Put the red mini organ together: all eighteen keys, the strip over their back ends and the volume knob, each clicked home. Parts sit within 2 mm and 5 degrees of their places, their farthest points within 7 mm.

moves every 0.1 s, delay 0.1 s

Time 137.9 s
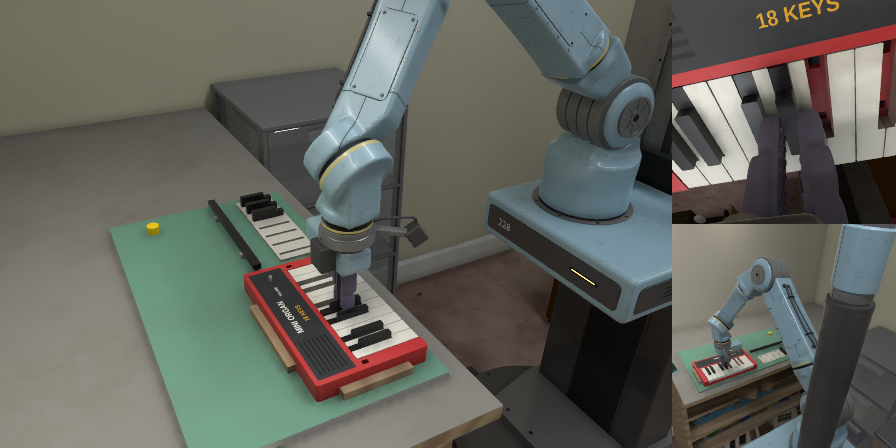C530 R505618402500600502455498589008e542506441

hold
hold
hold
R501497500
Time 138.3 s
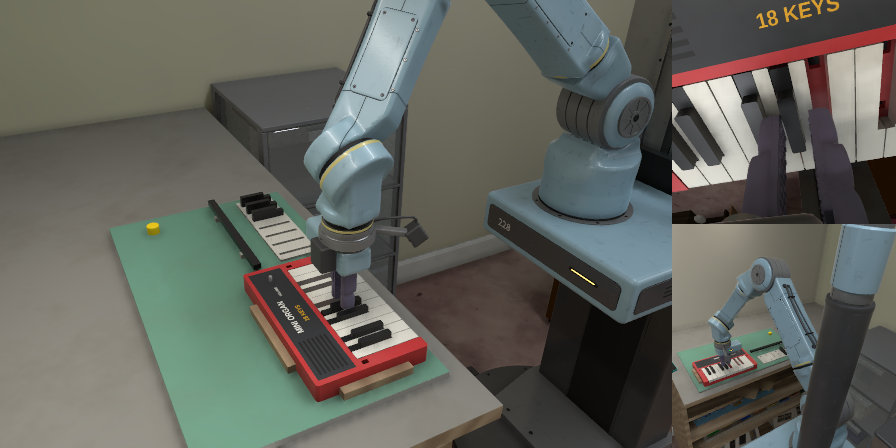C530 R505618402500600502455498589014e542506441

R501494500
R500493500
R499495502
R497498505
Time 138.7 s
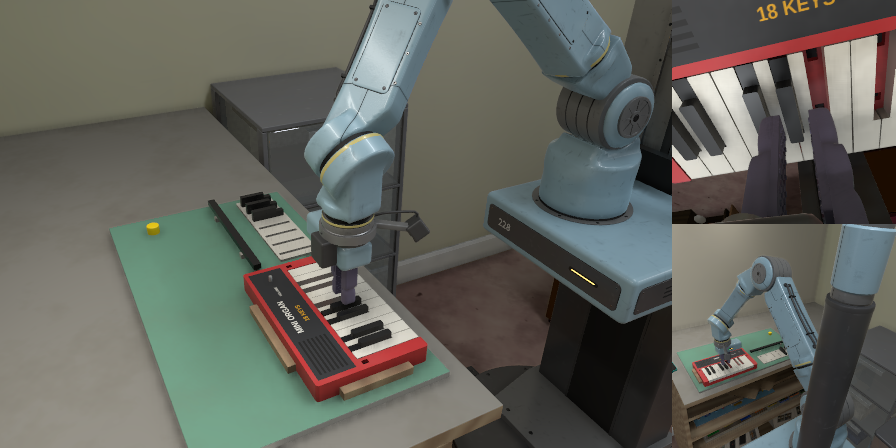C530 R505616402500600502455498589014e543505442

R497501507501500501500
R497505505
R500508501
R500509500
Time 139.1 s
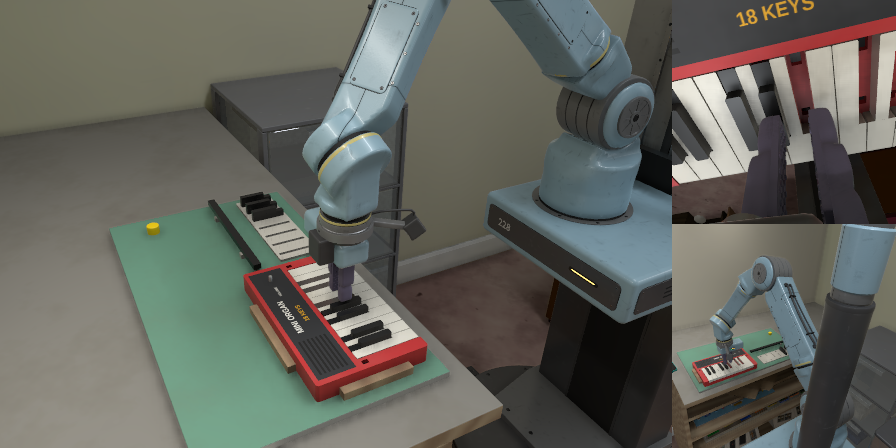C530 R504617404499600503455497589014e543505443

R500509500
R500507500
hold
R500507500
hold
R500506500
R500500500
